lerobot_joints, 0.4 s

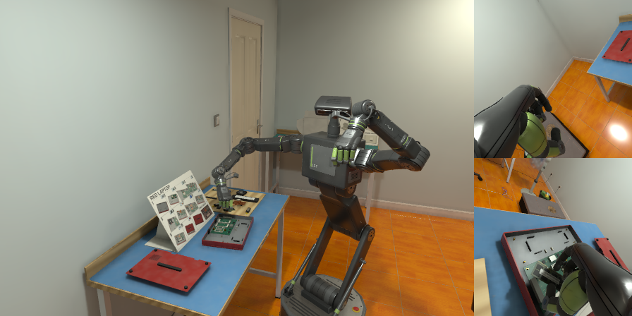R joints 75 65 -96 81 -53 53 104, 476 -334 72, 1 3 -100, 31 95 3, 14, tips 17 27 106, 17 67 108, 7 45 63, -10 42 56, -22 42 51. L joints 125 59 -81 88 86 -99 32, 482 356 504, -1 1 -100, -100 -9 1, 18, tips 17 -23 106, 17 -70 108, 6 -43 74, -10 -40 66, -22 -39 60. Torso joints 449. Base. Camera 1489 998 877, -60 -74 -29, -78 63 0
{"right_j1.pos": 75.3, "right_j2.pos": 65.4, "right_j3.pos": -96.1, "right_j4.pos": 80.6, "right_j5.pos": -52.8, "right_j6.pos": 53.2, "right_j7.pos": 104.1, "right_grip.pos": 15, "right_thumb_x.pos": 16.5, "right_thumb_y.pos": 26.5, "right_thumb_z.pos": 106.4, "right_index_x.pos": 17.1, "right_index_y.pos": 67.1, "right_index_z.pos": 108.2, "right_middle_x.pos": 6.6, "right_middle_y.pos": 44.6, "right_middle_z.pos": 62.8, "right_ring_x.pos": -9.9, "right_ring_y.pos": 42.3, "right_ring_z.pos": 55.9, "right_little_x.pos": -21.7, "right_little_y.pos": 41.7, "right_little_z.pos": 50.7, "left_j1.pos": 125.0, "left_j2.pos": 59.2, "left_j3.pos": -81.0, "left_j4.pos": 87.6, "left_j5.pos": 86.0, "left_j6.pos": -99.2, "left_j7.pos": 31.6, "left_grip.pos": 19, "left_thumb_x.pos": 16.6, "left_thumb_y.pos": -23.3, "left_thumb_z.pos": 106.5, "left_index_x.pos": 16.8, "left_index_y.pos": -70.2, "left_index_z.pos": 107.6, "left_middle_x.pos": 6.5, "left_middle_y.pos": -43.1, "left_middle_z.pos": 74.0, "left_ring_x.pos": -9.9, "left_ring_y.pos": -39.8, "left_ring_z.pos": 65.8, "left_little_x.pos": -21.5, "left_little_y.pos": -38.6, "left_little_z.pos": 59.7, "t1.pos": 448.6, "forward.pos": 0.0, "left.pos": 0.0, "turn_left.pos": 0.0}

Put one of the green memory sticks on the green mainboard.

{"right_j1.pos": 77.3, "right_j2.pos": 63.8, "right_j3.pos": -99.8, "right_j4.pos": 83.6, "right_j5.pos": -60.6, "right_j6.pos": 38.9, "right_j7.pos": 126.1, "right_grip.pos": 0, "right_thumb_x.pos": 17.1, "right_thumb_y.pos": 31.3, "right_thumb_z.pos": 104.5, "right_index_x.pos": 18.4, "right_index_y.pos": 62.6, "right_index_z.pos": 105.5, "right_middle_x.pos": 6.6, "right_middle_y.pos": 44.1, "right_middle_z.pos": 63.5, "right_ring_x.pos": -10.0, "right_ring_y.pos": 42.5, "right_ring_z.pos": 55.8, "right_little_x.pos": -21.3, "right_little_y.pos": 41.7, "right_little_z.pos": 50.5, "left_j1.pos": 125.0, "left_j2.pos": 59.2, "left_j3.pos": -81.0, "left_j4.pos": 87.6, "left_j5.pos": 86.0, "left_j6.pos": -99.2, "left_j7.pos": 31.6, "left_grip.pos": 20, "left_thumb_x.pos": 16.5, "left_thumb_y.pos": -23.1, "left_thumb_z.pos": 107.0, "left_index_x.pos": 16.6, "left_index_y.pos": -70.2, "left_index_z.pos": 107.6, "left_middle_x.pos": 6.5, "left_middle_y.pos": -43.2, "left_middle_z.pos": 74.1, "left_ring_x.pos": -10.0, "left_ring_y.pos": -40.0, "left_ring_z.pos": 65.7, "left_little_x.pos": -21.3, "left_little_y.pos": -38.6, "left_little_z.pos": 59.8, "t1.pos": 448.6, "forward.pos": 0.0, "left.pos": 0.0, "turn_left.pos": 0.0}
